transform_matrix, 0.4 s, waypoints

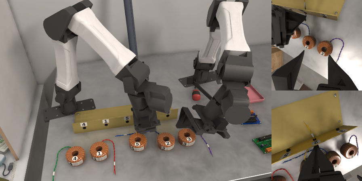R 250 -41 883, -1 25 -97, 27 93 23, 2. L 357 51 930, -5 -42 -91, 8 90 -42, 75. Camera 753 -268 1465, -73 26 -63, 34 94 0
right matrix: -0.962 0.274 -0.008 0.250 0.264 0.933 0.246 -0.041 0.075 0.234 -0.969 0.883; gripper: 0.002
left matrix: -0.995 0.084 -0.053 0.357 0.099 0.904 -0.416 0.051 0.013 -0.419 -0.908 0.930; gripper: 0.075

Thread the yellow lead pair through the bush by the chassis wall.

right matrix: -0.962 0.272 -0.008 0.250 0.262 0.935 0.240 -0.041 0.073 0.229 -0.971 0.883; gripper: 0.015
left matrix: -0.995 0.083 -0.047 0.357 0.095 0.907 -0.411 0.051 0.009 -0.414 -0.910 0.930
